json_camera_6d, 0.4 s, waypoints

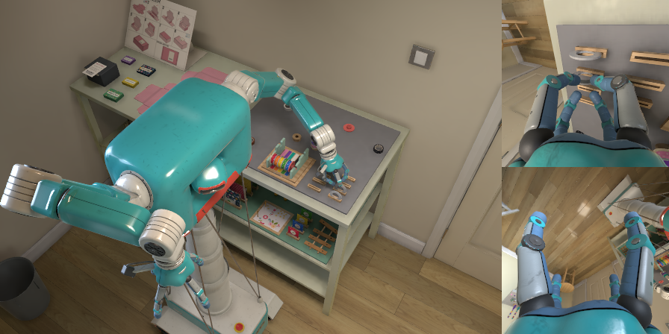R -156 263 1018, 3 66 75, 55 -64 53, 126, tips 0 -73 123, 72 0 123, 0 72 123, -72 0 123. L 331 53 1764, 36 76 54, -92 37 9, 23, tips 0 19 123, 19 0 122, 0 -18 123, -18 0 123. Base. Camera 1443, -3 -66 -75
{"right": {"position": [-0.156, 0.263, 1.018], "rotation": [-0.832, -0.400, 0.384, 0.554, -0.639, 0.533], "gripper": 0.126, "thumb": [0.000, -0.073, 0.123], "index": [0.072, 0.000, 0.123], "middle": [0.000, 0.072, 0.123], "ring": [-0.072, 0.000, 0.123]}, "left": {"position": [0.331, 0.053, 1.764], "rotation": [0.135, 0.532, -0.836, -0.923, 0.374, 0.089], "gripper": 0.023, "thumb": [0.000, 0.019, 0.123], "index": [0.019, 0.000, 0.122], "middle": [0.000, -0.018, 0.123], "ring": [-0.018, 0.000, 0.123]}, "base": [0.000, 0.000, 0.000]}

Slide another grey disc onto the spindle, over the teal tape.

{"right": {"position": [-0.156, 0.263, 1.018], "rotation": [-0.832, -0.399, 0.385, 0.554, -0.639, 0.534], "gripper": 0.126, "thumb": [0.000, -0.073, 0.123], "index": [0.072, 0.000, 0.123], "middle": [0.000, 0.072, 0.123], "ring": [-0.072, 0.000, 0.123]}, "left": {"position": [0.335, 0.063, 1.770], "rotation": [0.134, 0.532, -0.836, -0.923, 0.373, 0.089], "gripper": 0.011, "thumb": [0.000, 0.012, 0.123], "index": [0.013, 0.000, 0.123], "middle": [0.000, -0.011, 0.123], "ring": [-0.012, 0.000, 0.123]}, "base": [0.000, 0.000, 0.000]}
